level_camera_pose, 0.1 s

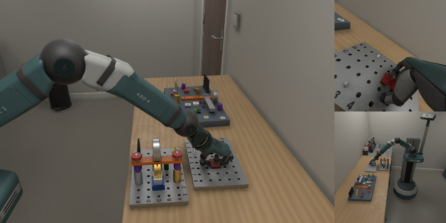R 151 581 709, -3 98 19, 100 2 6, 18, tips 18 24 107, 17 68 108, 6 45 63. Base. Camera 596, -1 46 89, 100 2 0
R538645427497598519600502506018t500500500i500500500m500500500 B500500500

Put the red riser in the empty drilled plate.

R538645427497598519600502506025t499494501i499506499m500499503
